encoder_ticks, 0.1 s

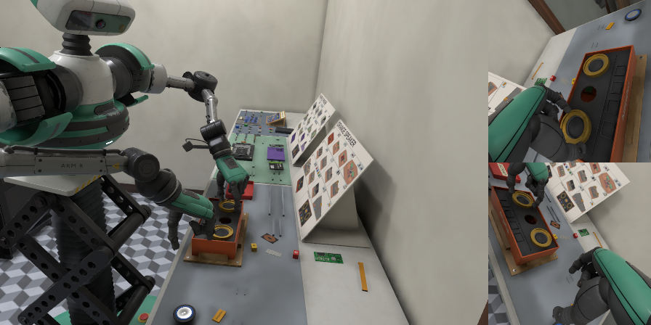R joints 107 83 -117 131 74 -41 13, 405 -209 930, 0 0 -100, 77 64 0, 40, tips 15 8 125, 15 84 126, 6 43 74, -10 40 66, -21 39 60. L joints 80 54 -99 123 44 -47 45, 423 67 873, 2 -1 -100, -77 64 -2, 36, tips 16 -11 124, 15 -79 126, 7 -45 63, -11 -43 56, -22 -42 51. Torso joints 278. Base. Camera 598 -772 1347, -15 92 -37, 98 18 5
3266,2990,722,3535,2886,1579,2191,40,15,8,125,15,84,126,6,43,74,-10,40,66,-21,39,60,2962,2666,926,3452,2551,1509,2563,36,16,-11,124,15,-79,126,7,-45,63,-11,-43,56,-22,-42,51,278,0,0,2048

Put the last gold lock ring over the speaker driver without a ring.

3266,2990,722,3534,2887,1579,2191,40,14,9,125,15,84,126,6,43,74,-10,41,66,-21,39,60,2961,2666,926,3452,2550,1509,2564,39,16,-8,124,15,-81,126,7,-45,63,-11,-43,56,-22,-42,51,278,0,0,2048
